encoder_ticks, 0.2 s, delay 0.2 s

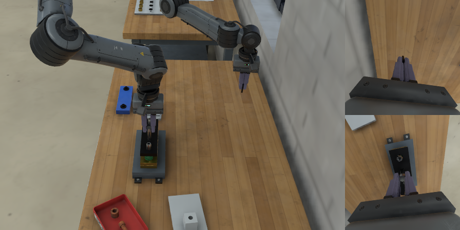R joints 57 38 -107 108 -60 -36 20, 291 -168 155, 1 0 -100, -73 -68 0, 17. L joints -9 0 -3 99 41 -89 89, 360 280 142, 0 0 -100, -80 -60 0, 5. Torso joints 731. Base. Camera 991 -834 963, -53 59 -62, 73 68 2
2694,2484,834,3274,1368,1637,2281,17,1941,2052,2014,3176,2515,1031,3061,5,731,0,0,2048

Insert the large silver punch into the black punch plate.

2670,2461,804,3206,1443,1641,2223,0,1941,2054,2012,3177,2516,1029,3062,0,730,0,0,2048
